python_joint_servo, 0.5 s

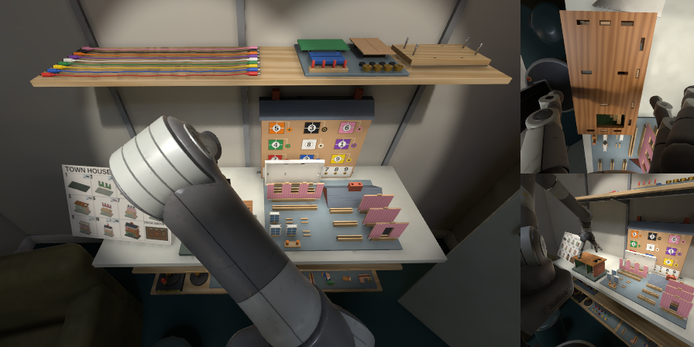R joints -46 40 -43 104 19 59 -11, 586 126 178, 0 0 -100, 95 -32 0, 152, tips 0 -91 177, 30 124 157, 0 88 178, -30 121 160. Torso joints 777. Base. Camera 18 133 890, 68 -21 -70, -30 -96 0
arm.servo_j([-0.804, 0.697, -0.748, 1.809, 0.331, 1.031, -0.186])
arm.gripper.move(0.152)
arm.move_thumb(0.000, -0.091, 0.177)
arm.move_index(0.030, 0.124, 0.157)
arm.move_middle(0.000, 0.088, 0.178)
arm.move_ring(-0.030, 0.121, 0.160)
torso.move(0.777)
base.move(0.000, 0.000, 0.000)

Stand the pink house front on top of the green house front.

arm.servo_j([-0.715, 0.768, -0.778, 1.715, 0.322, 1.217, -0.063])
arm.gripper.move(0.118)
arm.move_thumb(0.000, -0.073, 0.175)
arm.move_index(0.030, 0.125, 0.157)
arm.move_middle(0.000, 0.066, 0.178)
arm.move_ring(-0.030, 0.124, 0.157)
